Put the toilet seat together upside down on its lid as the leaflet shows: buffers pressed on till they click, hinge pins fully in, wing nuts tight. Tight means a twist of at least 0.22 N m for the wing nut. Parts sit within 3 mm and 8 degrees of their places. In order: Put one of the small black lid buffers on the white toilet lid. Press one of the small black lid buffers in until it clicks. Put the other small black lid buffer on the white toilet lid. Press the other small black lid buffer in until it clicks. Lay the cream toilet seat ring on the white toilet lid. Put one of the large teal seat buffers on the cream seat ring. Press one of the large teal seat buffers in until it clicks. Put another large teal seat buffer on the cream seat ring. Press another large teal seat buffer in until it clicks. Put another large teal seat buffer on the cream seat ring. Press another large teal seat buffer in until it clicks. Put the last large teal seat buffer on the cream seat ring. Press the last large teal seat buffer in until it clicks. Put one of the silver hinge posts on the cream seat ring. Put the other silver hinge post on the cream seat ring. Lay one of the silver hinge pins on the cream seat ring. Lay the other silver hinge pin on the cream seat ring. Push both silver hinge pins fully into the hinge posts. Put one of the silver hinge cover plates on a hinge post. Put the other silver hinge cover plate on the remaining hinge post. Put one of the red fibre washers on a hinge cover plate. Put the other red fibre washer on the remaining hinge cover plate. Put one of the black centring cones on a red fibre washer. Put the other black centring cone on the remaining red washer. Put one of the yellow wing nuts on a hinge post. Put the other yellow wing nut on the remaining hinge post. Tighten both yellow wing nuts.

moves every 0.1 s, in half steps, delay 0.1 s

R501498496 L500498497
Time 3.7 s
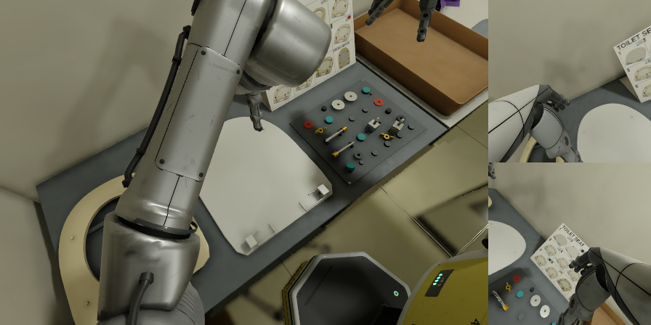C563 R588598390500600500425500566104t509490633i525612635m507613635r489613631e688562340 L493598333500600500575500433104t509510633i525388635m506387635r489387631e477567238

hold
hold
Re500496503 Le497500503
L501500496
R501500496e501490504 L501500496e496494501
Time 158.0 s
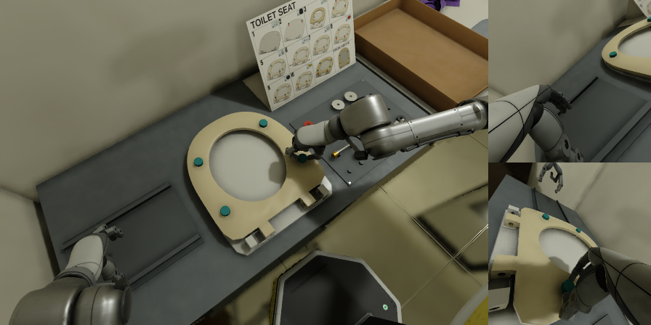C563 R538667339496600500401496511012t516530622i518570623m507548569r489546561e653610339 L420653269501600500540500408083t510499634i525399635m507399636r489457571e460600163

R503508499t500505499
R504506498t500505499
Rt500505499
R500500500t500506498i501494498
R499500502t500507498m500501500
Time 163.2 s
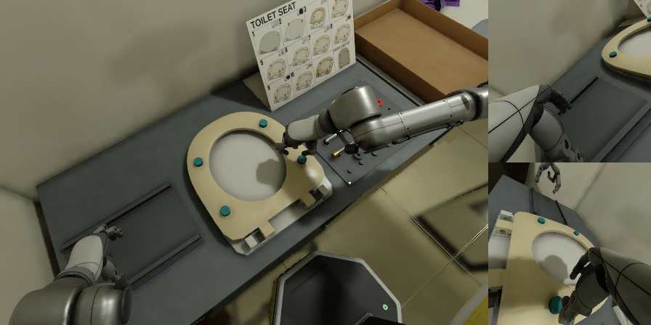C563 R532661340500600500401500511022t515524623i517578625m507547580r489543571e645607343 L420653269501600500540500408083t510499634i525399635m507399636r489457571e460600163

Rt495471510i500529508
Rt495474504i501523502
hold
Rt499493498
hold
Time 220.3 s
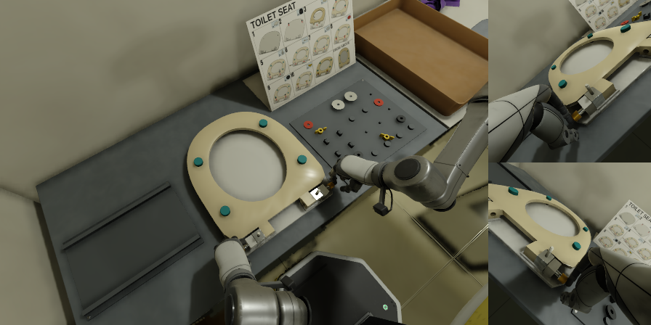C563 R563672319500600500433500574004t516536634i517565635m507547580r489544571e646594353 L490672269499600501544501410005t516465635i517434635m507453581r489457571e509630159

R491498492 L509500504
R491500492 L509500504
R493500493 L509498504
R493498493 L509498504
R493498493e484502501 L509498504
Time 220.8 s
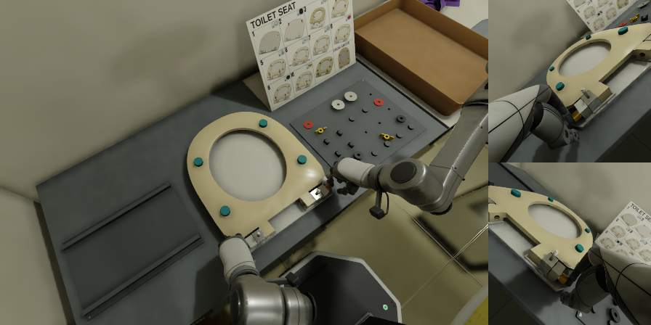C563 R561672317500600500433500574005t516536634i517565635m507547580r489544571e643596352 L492672270499600500544501410005t516465635i517434635m507453581r489457571e511631161

R495498494 L508500503
hold
R498498496500500500500
Li500500501
hold
R503494499 L498496496
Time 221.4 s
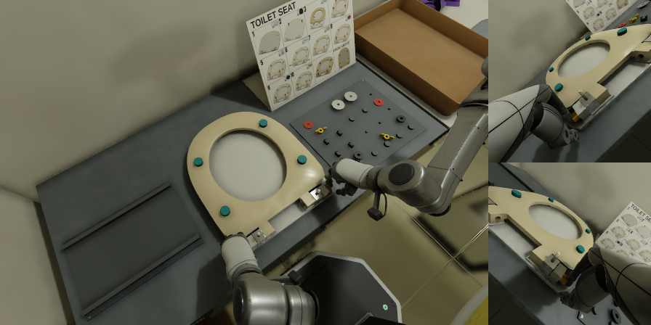C563 R560672316500600500433500574005t516536634i517565635m507547580r489544571e642596352 L493672271499600500544501410005t516465635i517434636m507453581r489457571e511632161

R513488506 L488488489
R523472513 L478474483
R529452518 L474452478
R528446516e529454518 L477446480i500500499
R521456512e519460515 L481456485
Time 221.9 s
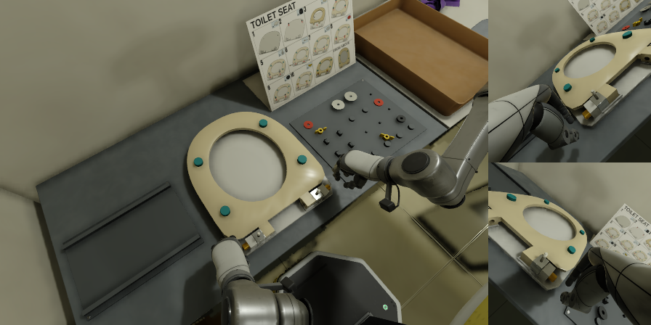C563 R566663320500600500433500574005t516536634i517565635m507547580r489544571e649589355 L488663267499600501544501410005t516465635i517434636m507453581r489457571e505628158

R512472508 L488472492
L493486495
hold
R501498498
hold
hold
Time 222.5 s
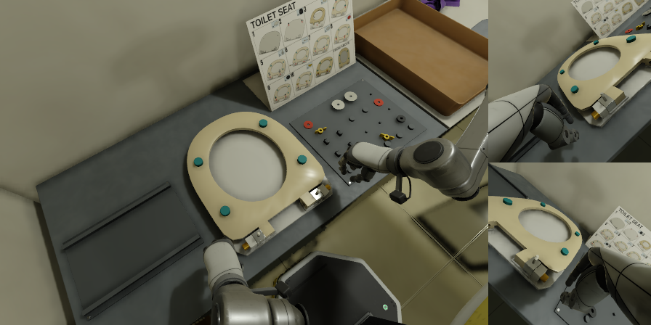C563 R567659321500600500433500574005t516536634i517565635m507547580r489544571e651586356 L486659266499600501544501410005t516465635i517435635m507453581r489457571e503627157

hold
Rt499496502i500506502m499500504
Rt497483503i499521503m499501519
Rt495468502i505534502m498521543
Rt494462498i507532499m499555548
Rt496472496i508525496m501555531
Rm502541509
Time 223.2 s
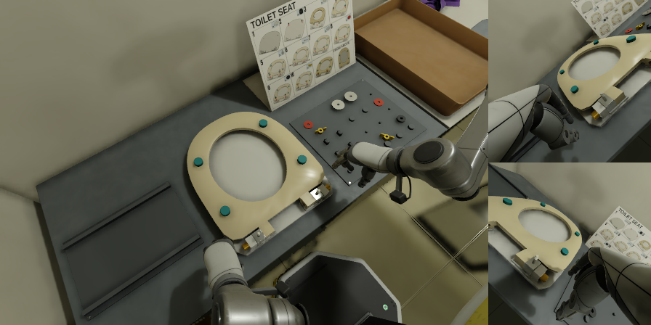C563 R567659321500600500433500574064t511504637i521600638m505570626r489544571e651586356 L486659266499600500544501410005t516465635i517435635m507453581r489457571e503627157

Rm501518500
hold
R501496498t500502500i501500500m500498500 L499498497
R502482504t501506500i500496500m500492500 L485494497500504500500
R505466518t501508500i500493500m500490500 L465488498500510500500
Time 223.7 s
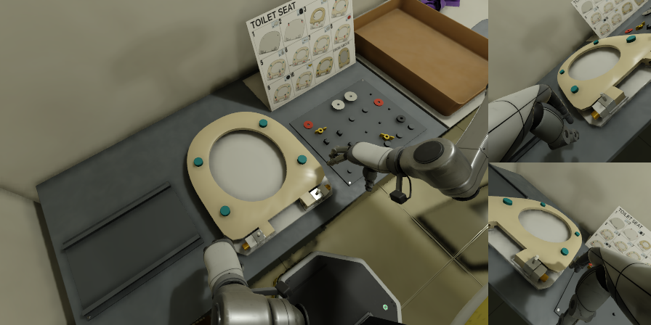C563 R567659321500600500433500574102t509492633i526611635m506610635r489544571e651585357 L485659266500600500544501410005t516465635i517435635m507453581r489457571e501626157

R508470559t501509500i500492499m500489500 L437482496500516500500
R513484598t502510500i500494498m500490500e546414517 L417476494501522498500
R517490621500498500500t502510500i500494499m500489500e549404514 L405476493501526498500
R518492626t502510500i500493500m500490500 L401478493500528500500
R520494627t502510500i500491500m500494500 L402482491500528500500
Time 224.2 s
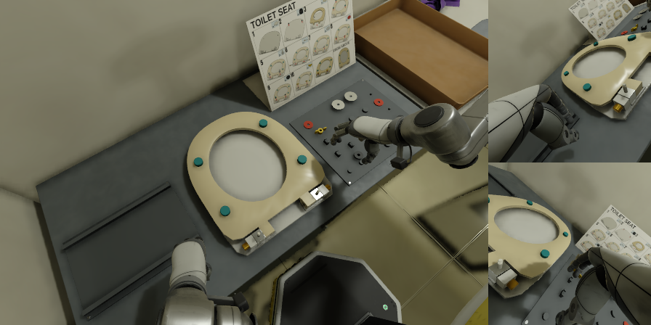C563 R570653344500600500432500574071t512507633i525598635m506592635r489544571e662564360 L465655265500600500525500403005t516465635i517435635m507453581r489457571e476609153

R520500627502498501500t501505500i500490500m500495500 L408486493500524500500
R520508627t501504500i500494500m500496500e514460500 L427490494500518500500
R521514626t500503500i500495500 L450492495500512500500
R519516624i500499500m500499500 L475494497502506501500
R519516617502500501500t500507500i500496500m500497499r500500498
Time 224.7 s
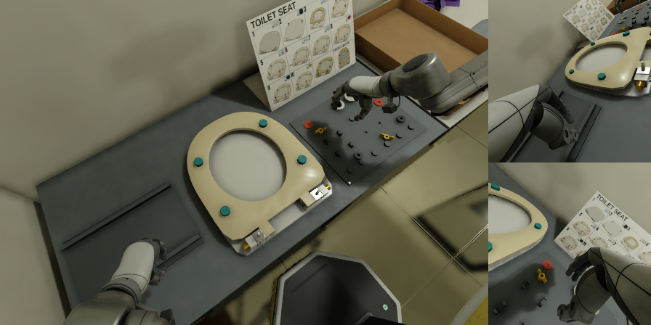C563 R575656379500600500431501573053t513516633i525586635m506585635r489544571e666555360 L445652264500600500507500400005t516465635i517435635m507453581r489457571e462593153

R513516587t500501500i500498500m501500500r500500501 L499498497500500500500
R508518552t500504500i500497500m500498500r500499500
R504514522t500498500i501500500m500501500r500500501
Rm500501500
Ri500501500
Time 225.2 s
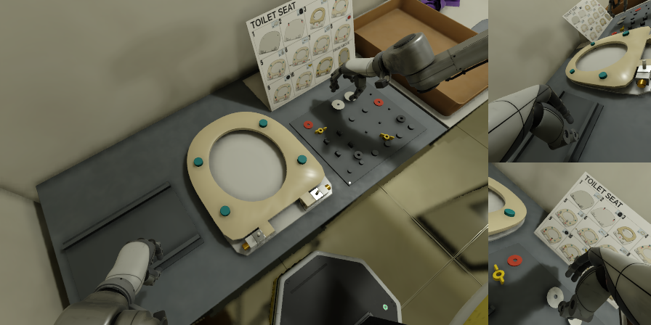C563 R578660397500600500431500573048t513519634i526584635m507583635r489543571e664557360 L444652264500600500507500400005t516465635i517435635m507453581r489457571e462593153

hold
hold
hold
R501522498500498500500
R501544498e484532501
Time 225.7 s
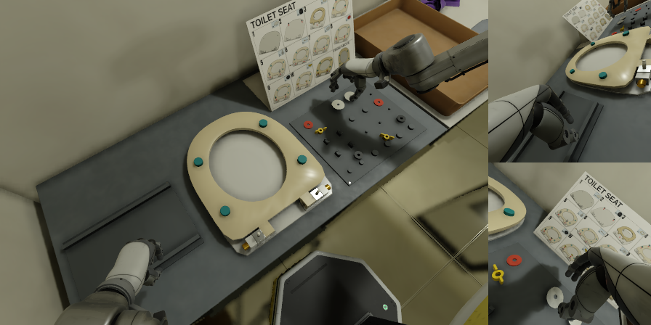C563 R578661397500600500431500573050t513518634i526584635m507584635r489544571e664557360 L445652264500600500507500400005t516465635i517435635m507453581r489457571e462593153

R503552499
R501550498500500500500
R501538498
R502524497500500500500
hold
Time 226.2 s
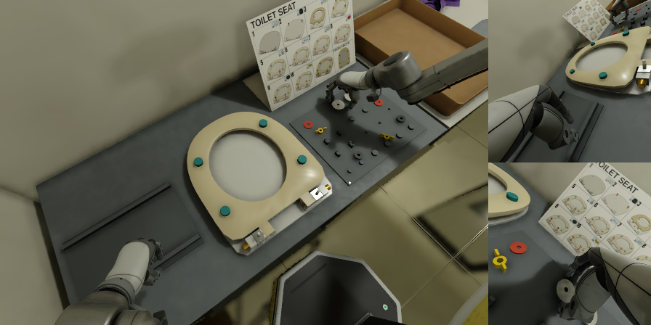C563 R578674397500600500431500572050t513518634i525584635m507584635r489544571e661568359 L445652264500600500507500400005t516465635i517435635m507453581r489457571e461593153

R501502498
hold
Rt500503500i500497500m500497500
Rt501504500i500496500m500496500
Ri500496500m500496500 L503498499
Rt501504500i500496500m500496500
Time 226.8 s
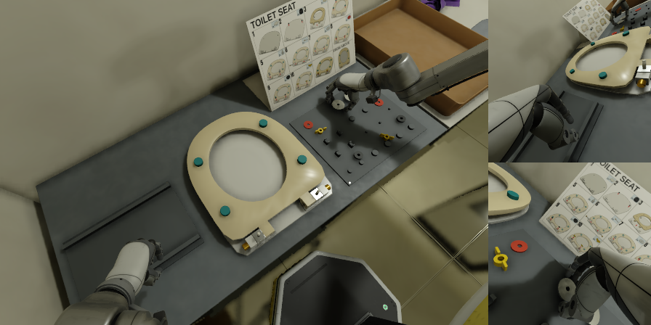C563 R578674397500600500431500572045t514521634i526582635m507581635r489544571e661568359 L445652264500600500507500400005t516465635i517435635m507453581r489457571e462593153

Ri500496500m500496500
Ri500496500m500496500
Rt500498500i500496500m500501500
Ri500496500
Rt500503500i500499500m500499500
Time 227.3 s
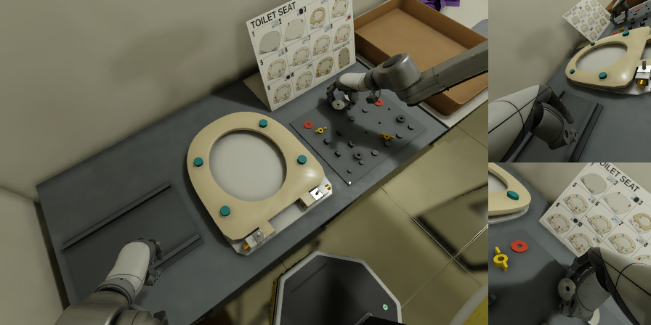C563 R578674397500600500431500572040t514522634i526578635m507578635r489544571e661568359 L445652264500600500507500400005t516465635i517435635m507453581r489457571e462593153

Rt501510499i499497499m500494499r500500498
Rt501516497i499494498m500492498r500500497
Rt501516497i499492499m500492498r500500497
Rt501517497i499491499m500492498r500500497
Rt501516497r500500497
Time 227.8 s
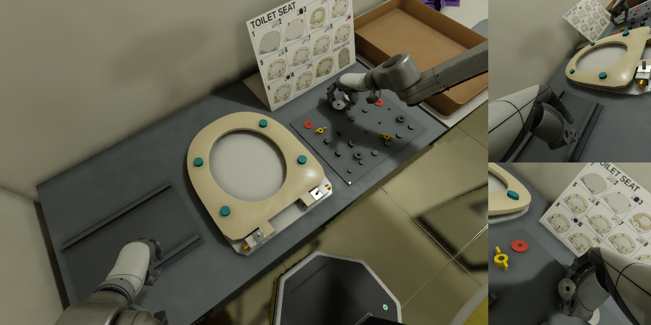C563 R578674396500600500431500572037t514523634i526576635m507577635r489544568e661568359 L445652264500600500507500400005t516465635i517435635m507453581r489457571e462593153

Rt501516497r500500497
Rt501517496i499492498r500500497
Rt501517496r500501497
R499488497t501517496r500501497
R498470496t501516496
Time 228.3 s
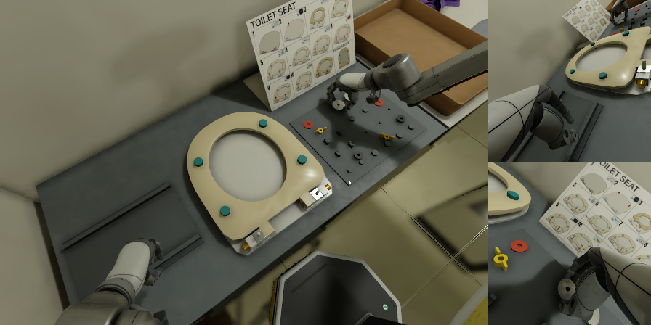C563 R578674396500600500431500572037t514524634i526576635m507576635r489544563e661567359 L445652264500600500507500400005t516465635i517435635m507453581r489457571e462593153

R484460474500496500500t500516496r500501498
R459462436500490500500t500516496
R441464409500486500500t500516497r499501499e474484514
R433466396500484500500t500516497r499501499e463490516
R431466395498482499500t500516497e455496516
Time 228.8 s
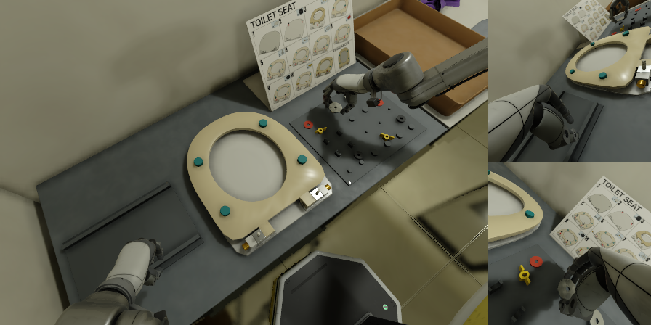C563 R568665382500600500425500566037t514523634i526576635m507576635r489546560e658562362 L445652264500600500507500400005t516465635i517435635m507453581r489457571e462593153

R431468395498482499500t500516497e448502515
R431474395500482500500t500516496e442512514
R431480392500482500500t500516496e433518513
R429482391498482499500t500516496e424520511
R429486391498482499500t500516497e415524507
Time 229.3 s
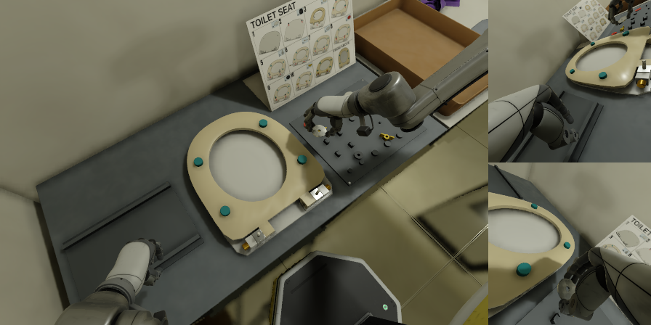C563 R548658352500600500415500553037t514524634i526576635m507576635r488546560e641566365 L445652264500600500507500400005t516465635i517435635m507453581r489457571e462593153

R430488394500482500500t500516497e407528502
R431492392499484502500t500516497e406532496
R429494391497484501500t500516497e400532490
R431494392500482500500t500516496e395530484
R431494392500482500500t500516496e392526477
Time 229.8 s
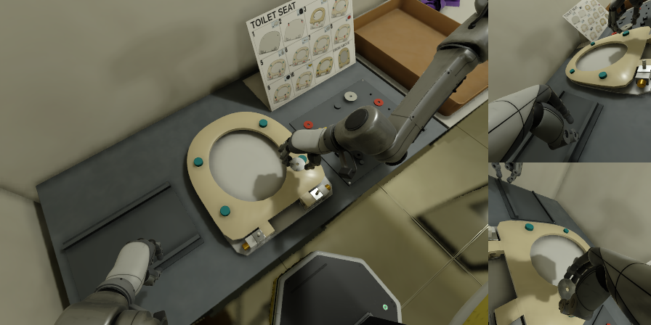C563 R528656323501600500408501538037t514523634i526576635m507576635r488546560e614574364 L445652264500600500507500400005t516465635i517435635m507453581r489457571e462593153

R431494392499482502500t500516496e392526467
R432496393499482502500t500516497e395524459
R434496394500482500500t500516497e396522453
R443502413500486500500t500516497e416520457
R463512441499492502500t499516496e446520466
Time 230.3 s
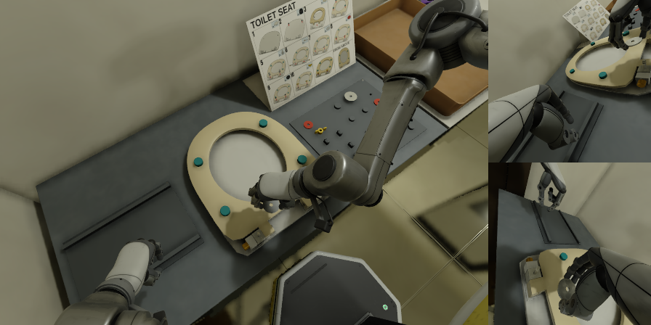C563 R508655294501600500402501522037t514523634i526576635m507576635r488546560e586581353 L445652264500600500507500400005t516465635i517435635m507453581r489457571e462593153

R483514469499496502500t499516496
Rt499516496
R503500499t499516497
Rt499516497
Rt499516497
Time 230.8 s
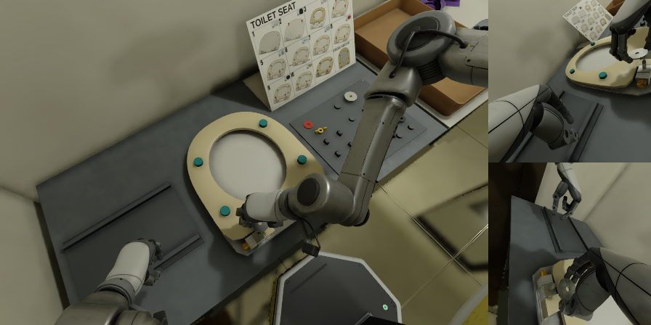C563 R504658288501600500402501520037t514524634i526576635m507576635r488546560e583583350 L445652264500600500507500400005t516465635i517435635m507453581r489457571e462593153

Rt499516496
Rt499516496
Rt499516496i499493498
Rt499516497
Rt499516497
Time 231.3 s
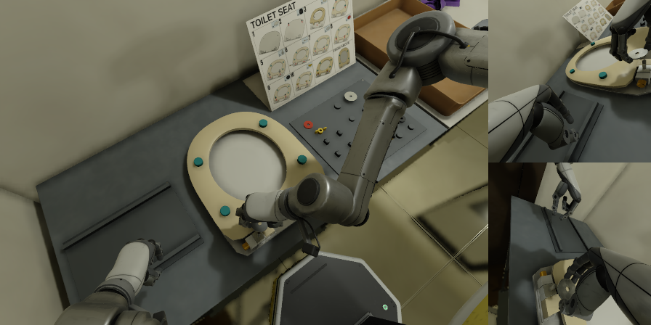C563 R504658288501600500402501520037t514524634i526576635m507576635r488546560e583583350 L445652264500600500507500400005t516465635i517435635m507453581r489457571e462593153

Rt499516497
R502500487502500501500t499514497i499494499m500493498
R499500466504500505500t498512497i500495499m500494498
R499502463t498511498
R499506480t498510498i500496499m499495498
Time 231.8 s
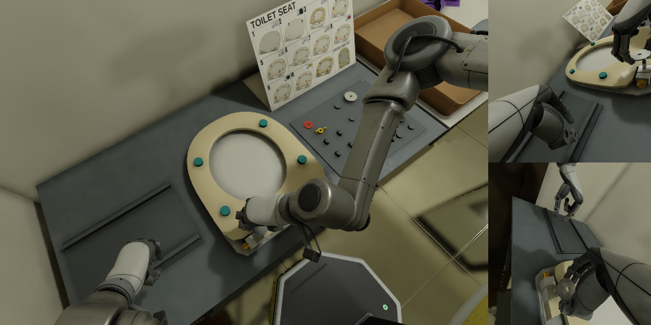C563 R504658285499600501402499520037t514523634i526576635m507576635r488546560e581585348 L445652264500600500507500400005t516465635i517435635m507453581r489457571e462593153

R501508496t498509499i499496500m499495499
R503508499t498509498m500496499
R504506501t498509498
R503504499t498509498
R503502499t498508499
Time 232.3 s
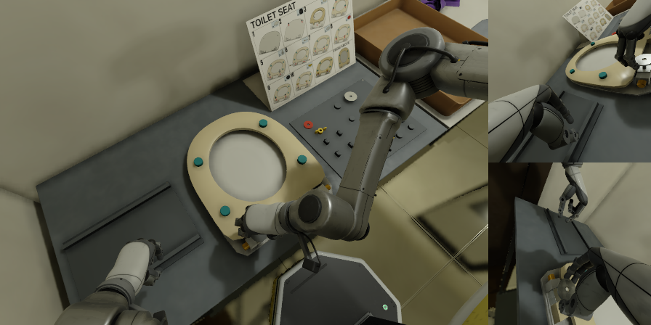C563 R504660282499600501402499520037t514523634i526576636m507577635r488546560e581588346 L445652264500600500507500400005t516465635i517435635m507453581r489457571e462593153

Rt498508499
Rt498508499i500497499
Rt498509498
Rt498509498
Rt498508498
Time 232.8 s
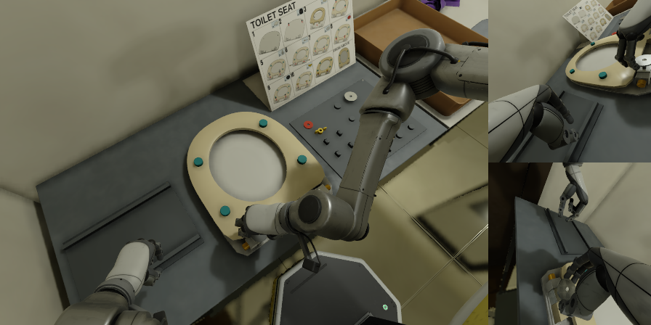C563 R504661282499600501402499520037t514523634i526576635m507577635r488546560e581588346 L445652264500600500507500400005t516465635i517435635m507453581r489457571e462593153

R503500499t498508499m500496499
R503506499t498508499
R503512499t498508499
R503514499t498508499
R503514499t498508499e496502495
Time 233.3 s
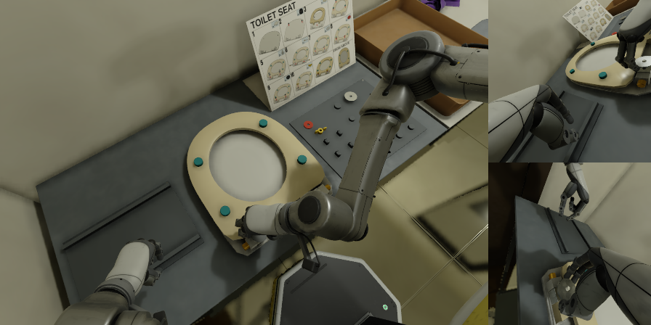C563 R504663282499600501402499520038t514523634i526576635m507577635r488546560e581590345 L445652264500600500507500400005t516465635i517435635m507453581r489457571e462593153

R503514499t498508498
R503512499t498506499m500497499
R503506499t499502500i500499500m500499500
Rt500499500i500501500m500501500
hold
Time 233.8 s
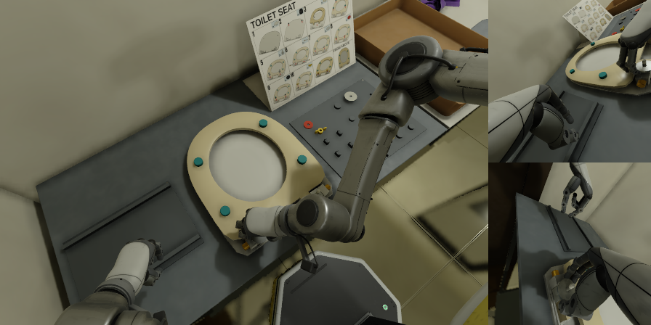C563 R503666282499600501402499520039t514522634i527577635m507577635r488546560e581591345 L445652264500600500507500400005t516465635i517435635m507453581r489457571e462593153

Ri500501500m500501500
Rt500499500i500501500m500501500
Rt500497500i500503500m500503500
Rt499495500i500506500m500506500r500499503
Rt499497500i499505500r500499505
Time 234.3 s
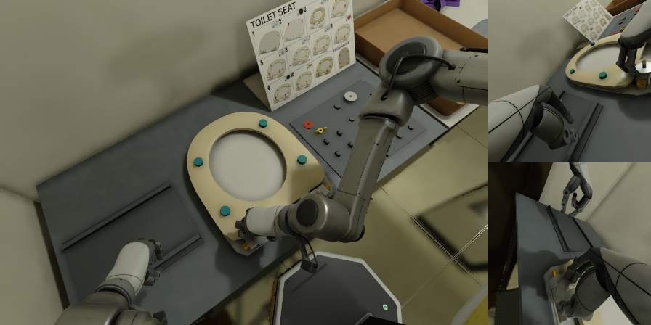C563 R503666282499600501402499520044t513519634i527580635m507580635r488546560e581591345 L445652264500600500507500400005t516465635i517435635m507453581r489457571e462593153

Rr500499507
Rr501499506
Rr501499505
Rr500499504
hold
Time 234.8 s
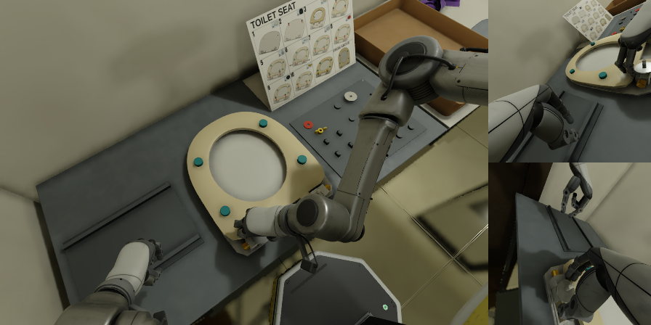C563 R503666282499600501402499520051t513517634i526584635m507584635r489544569e581591345 L445652264500600500507500400005t516465635i517435635m507453581r489457571e462593153

hold
R503480499
R503460499
R501454498
R501458498e487472508
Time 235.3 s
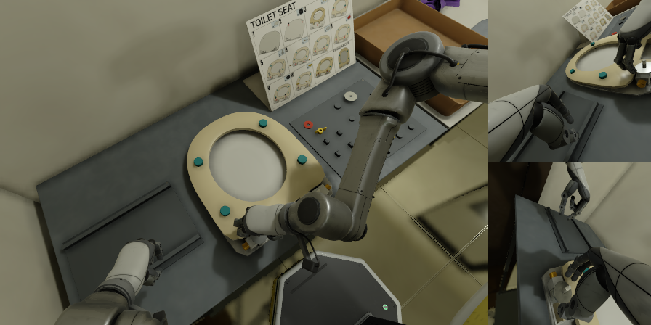C563 R504660282499600501402498520051t513517634i526584635m507584635r489544571e581587346 L445652264500600500507500400005t516465635i517435635m507453581r489457571e462593153

R504474498
hold
hold
hold
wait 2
Re523540491
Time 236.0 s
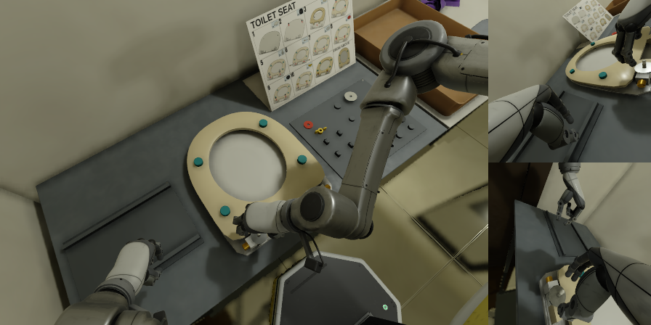C563 R504656282499600501402499520051t513517634i526584635m507584635r489544571e580585347 L445652264500600500507500400005t516465635i517435635m507453581r489457571e462593153

Re549580478
Re557594466
Re555594455
R503500499502500501500e552592446
Re548586436
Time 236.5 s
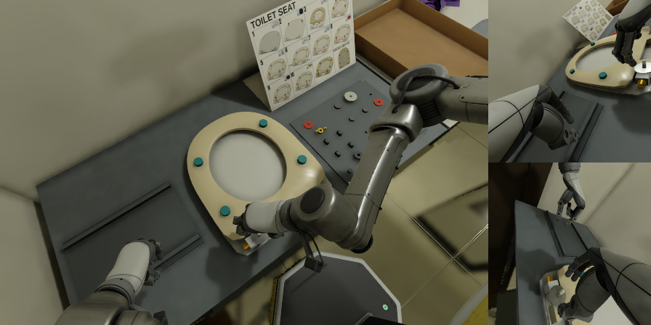C563 R504656282499600501402499519051t513517634i526584635m507584635r489544571e591604341 L445652264500600500507500400005t516465635i517435635m507453581r489457571e462593153

Re545582427
Re541578419
Re535572413
Re531564405
Re526556399
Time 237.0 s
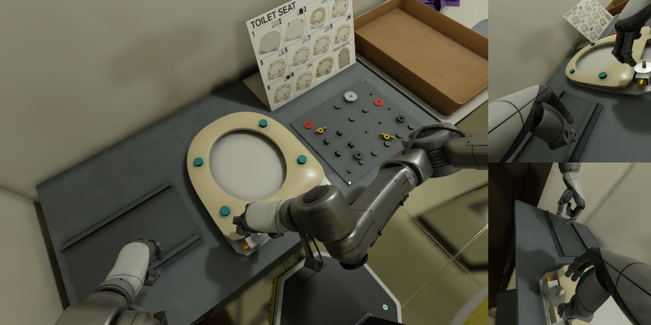C563 R503656282499600501402499519051t513517634i526584635m507584635r489544571e604626320 L445652264500600500507500400005t516465635i517435635m507453581r489457571e462593153

Re516544409
hold
R503500499e500506483
hold
hold
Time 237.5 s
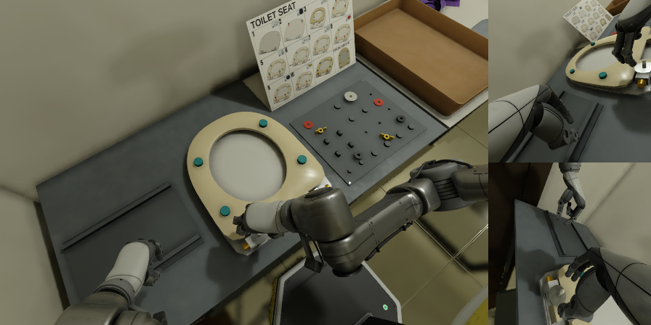C563 R504656282499600501402499519051t513517634i526584635m507584635r489544571e608635303 L445652264500600500507500400005t516465635i517435635m507453581r489457571e461593153

hold
R506478502
R513462513500502500500
R535470548500504500500
R557484580500508500500
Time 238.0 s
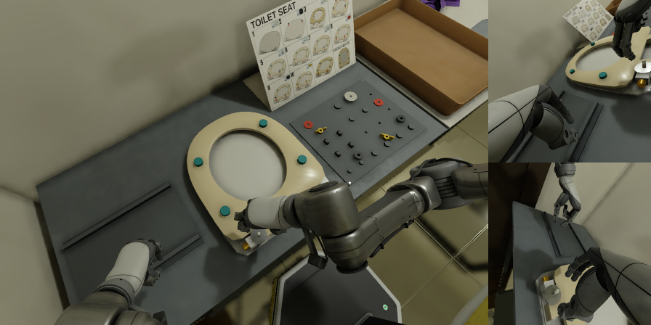C563 R507651287499600502402498521051t513517634i526584635m507584635r489544571e610634306 L444652264500600500507500400005t516465635i517435635m507453581r489457571e461593153

R570490596500510500500
R573492598498510499500
R572492597500510500500e575480549
R570492599501510498500
R570492599501510498500
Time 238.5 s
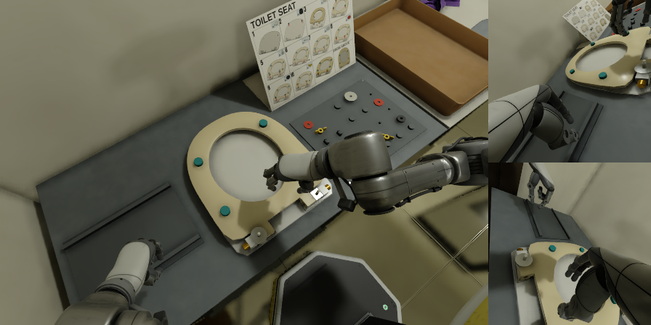C563 R526649314499600501405499530051t513517634i526584635m507584635r489544571e632630318 L445652264500600500507500400005t516465635i517435635m507453581r489457571e461593153

R570492599500512500500
R572492600500512500500
R573494599501510498500
R572498597501510498500
R570502599500510500500
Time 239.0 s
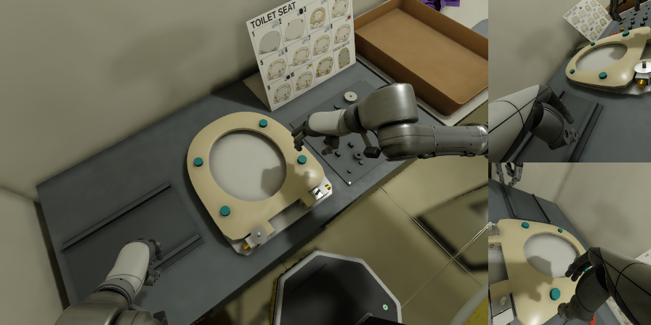C563 R545648342500600501408499539051t513517634i526584635m507584635r489544571e653621326 L445652264500600500507500400005t516465635i517435635m507453581r489457571e461593153

R570508599500510500500
R572514597500510500500
R572516597500510500500
R572516597500512500500
R572516597500512500500
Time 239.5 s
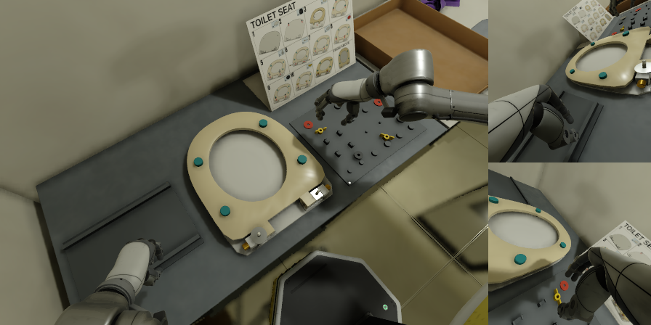C563 R564652369500600500412500548051t513517634i526584635m507584635r489544571e670610329 L445652264500600500507500400005t516465635i517435635m507453581r489457571e461593153

R570516599503510499500
R570516599503510499500
R570514596500510500500
R569514593500510500500
R564514587502510501500
